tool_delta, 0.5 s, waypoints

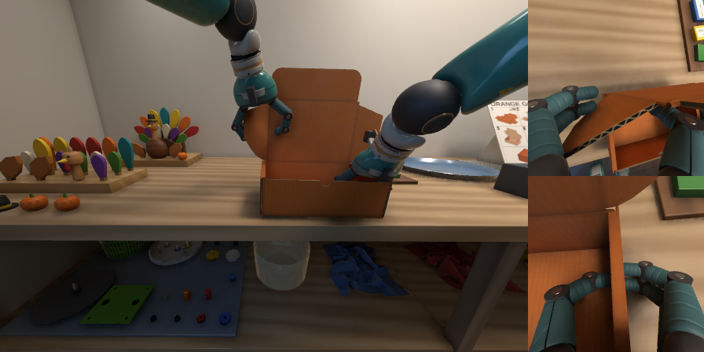R 226 165 411, 1 78 63, 100 1 -3, 4, tips 0 -9 128, 12 12 130, -12 12 130. L 6 36 452, 23 86 45, 97 -17 -17, 44, tips 0 30 129, 12 -29 130, -12 -32 132. Base. Head 0 17. Camera 1079, 0 29 96, 100 0 0

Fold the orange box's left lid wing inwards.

R492501512499503500496t500509495i500492496m500490495 L485549516507513495496t500500500i500500500m500507498 B500500500 E501500
